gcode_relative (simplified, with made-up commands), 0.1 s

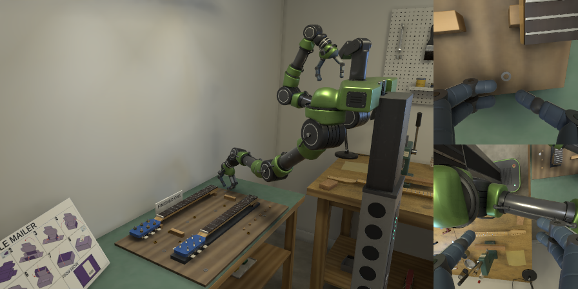R 222 -275 1548, -17 4 -98, 99 0 -17, 90, tips 0 -54 146, 12 53 147, -12 53 147. L 712 -117 895, 6 -1 -100, 98 -17 6, 24, tips 0 21 130, 12 -20 130, -12 -20 130. Base. Camera -280 1441 1672, 54 -79 -27, -82 -57 1

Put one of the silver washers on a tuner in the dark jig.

T1 G91 G1 X0.0 Y0.0 Z0.0 A0.0 B0.0 C0.0 S90.1
T2 G91 G1 X0.1 Y1.6 Z-0.1 A0.0 B0.0 C0.0 S24.3
